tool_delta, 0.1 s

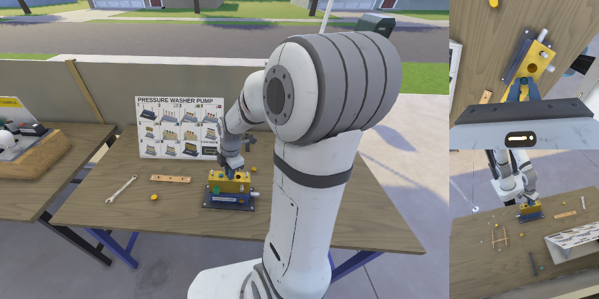R 19 541 450, 0 100 0, 50 0 -87, 16. Base. Camera 703, 0 67 74, 100 0 0

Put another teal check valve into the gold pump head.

R500500499500500500510 B500500500
